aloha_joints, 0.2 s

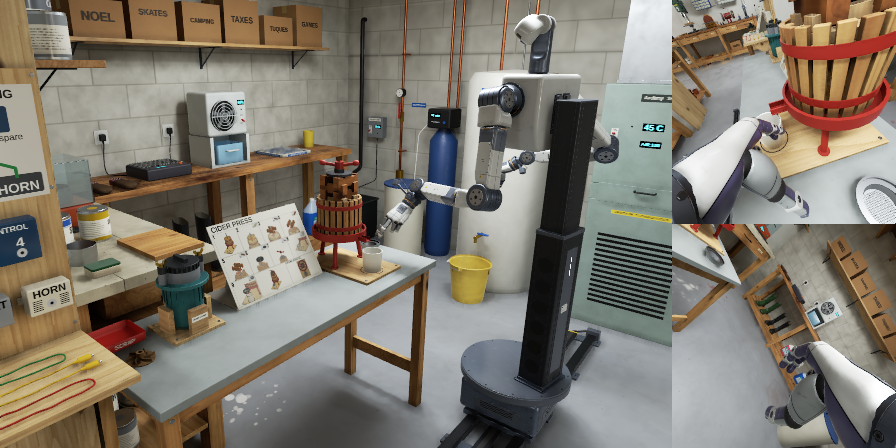R joints -32 43 0 121 37 -26 -24, 400 -295 232, 41 -9 -91, 73 63 27, 60, tips 15 9 125, 24 84 126, 6 84 125, -10 40 66, -21 40 59. L joints -10 13 -3 99 -31 -82 121, 417 398 134, 40 9 -91, 24 -97 1, 96, tips 15 12 123, 24 -106 124, 6 -106 125, -10 -40 66, -21 -39 59. Torso joints 888. Base. Camera -965 1800 781, 74 -60 -30, -63 -77 0
[-0.171, 0.219, -0.052, 1.721, -0.537, -1.427, 2.109, 1.00, 0.015, 0.012, 0.123, 0.024, -0.106, 0.124, 0.006, -0.106, 0.125, -0.010, -0.040, 0.066, -0.021, -0.039, 0.059, -0.563, 0.752, -0.008, 2.111, 0.638, -0.452, -0.422, 0.63, 0.015, 0.009, 0.125, 0.024, 0.084, 0.126, 0.006, 0.084, 0.125, -0.010, 0.040, 0.066, -0.021, 0.040, 0.059, 0.888, 0.000, 0.000, 0.000]

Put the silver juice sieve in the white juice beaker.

[-0.055, 0.226, -0.146, 1.611, -0.512, -1.364, 2.021, 1.00, 0.015, 0.013, 0.123, 0.024, -0.106, 0.124, 0.006, -0.106, 0.125, -0.010, -0.040, 0.066, -0.021, -0.039, 0.059, -0.562, 0.752, -0.009, 2.112, 0.638, -0.453, -0.422, 0.62, 0.015, 0.009, 0.125, 0.024, 0.084, 0.126, 0.006, 0.084, 0.125, -0.010, 0.040, 0.066, -0.021, 0.040, 0.060, 0.888, 0.000, 0.000, 0.000]
